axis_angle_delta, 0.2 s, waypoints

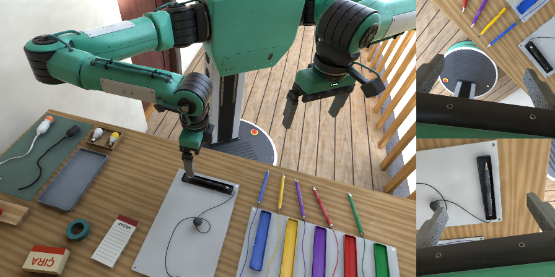R 484 -317 943, 0 0 -100, -84 54 0, 110. L 573 -70 1095, 0 0 -100, 0 -100 0, 110. Camera 917 -425 1514, -63 21 -75, 31 95 0

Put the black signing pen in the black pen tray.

right position: -0.9 -1.4 2.1; rotation: -0.37 0.88 -0.32 0.2; gripper: 11.0
left position: 0.0 0.0 0.0; rotation: -0.72 -0.69 0.11 0.1
